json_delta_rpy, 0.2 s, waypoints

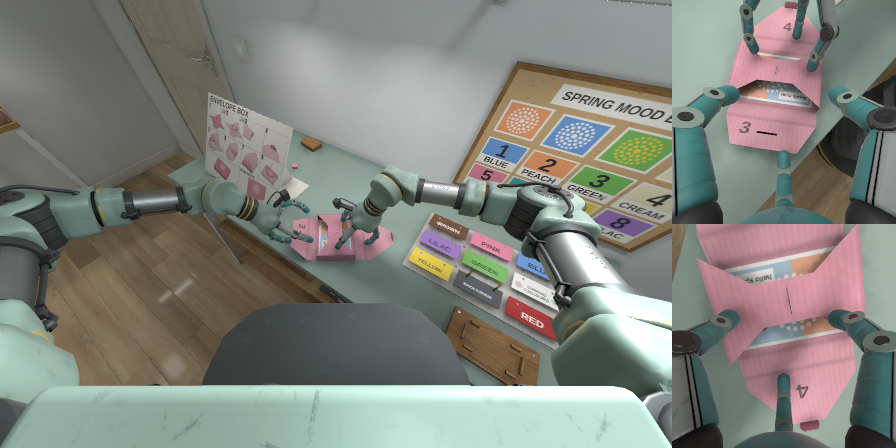R 509 -44 38, 7 35 -93, 77 -61 -18, 105, tips 0 -60 147, 52 30 147, -53 30 147. L 490 105 93, 13 -70 -70, -79 -50 35, 106, tips 0 60 147, 52 -30 147, -54 -31 146. Base. Head 0 52. Camera 101 1 620, 61 0 -79, 0 -100 0

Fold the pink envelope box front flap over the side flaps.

{"right": {"position": {"x": -0.6, "y": 0.3, "z": -2.3}, "rotation": {"roll": 0.6, "pitch": 0.0, "yaw": 0.0}, "thumb": {"thumb_x": 0.0, "thumb_y": -0.1, "thumb_z": 0.0}, "index": {"index_x": 0.0, "index_y": 0.1, "index_z": -0.1}, "middle": {"middle_x": -0.8, "middle_y": 0.0, "middle_z": 0.6}}, "left": {"position": {"x": 0.3, "y": -1.0, "z": -0.4}, "rotation": {"roll": -0.3, "pitch": 0.0, "yaw": 0.0}, "grip": 0.72, "thumb": {"thumb_x": 0.0, "thumb_y": 0.0, "thumb_z": -0.2}, "index": {"index_x": 0.3, "index_y": -0.3, "index_z": 0.0}, "middle": {"middle_x": 4.7, "middle_y": 2.8, "middle_z": 0.1}}, "head": {"pan": -0.2, "tilt": 0.0}}
